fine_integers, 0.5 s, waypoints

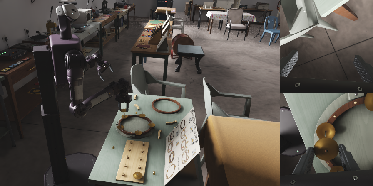R 391 -153 108, 0 0 -100, 76 -65 0, 48. L 399 320 194, 46 13 -88, -78 -41 -47, 110. Base. Camera -60 -1523 973, 35 82 -45, 93 -37 3
39113,-15328,10756,28494,13181,-19,4806,39924,32015,19432,-23204,14464,-4618,11000,0,0,0

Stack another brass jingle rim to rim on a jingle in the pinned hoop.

39665,-14702,9957,28511,13186,11,3840,39923,32011,19434,-23198,14461,-4625,11000,-1,-2,0
